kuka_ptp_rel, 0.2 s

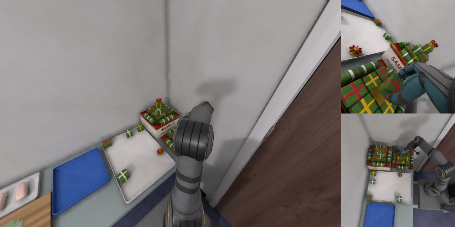R joints 38 11 -24 104 46 62 -95, 355 -288 117, 0 0 -100, 97 22 0, 37, tips 13 14 104, 17 63 105, 3 64 105. Torso joints 432. Base. Camera 6 102 620, 62 -51 -59, -64 -77 0

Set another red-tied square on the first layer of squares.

PTP_REL {A1 0.79, A2 -0.52, A3 -1.08, A4 2.58, A5 1.37, A6 -4.14, A7 1.62}
GRIP(21.8)
